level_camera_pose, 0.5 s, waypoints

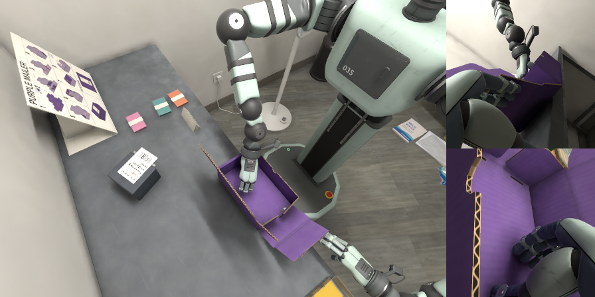R 89 715 282, -8 100 0, -11 -1 -99, 41, tips 13 13 105, 17 66 105, 3 66 105, -10 66 102. L 312 689 71, -48 76 44, 48 65 -59, 81, tips 12 11 103, 18 -89 104, 3 -90 105, -10 -90 103. Base. Camera 1510, 0 86 50, 100 0 0
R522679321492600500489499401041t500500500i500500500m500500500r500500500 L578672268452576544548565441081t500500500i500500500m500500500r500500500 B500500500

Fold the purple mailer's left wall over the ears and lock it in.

R522681321492600499489498401026t504510499i501498500 L566664270462579548544561434081m500499499r500501500
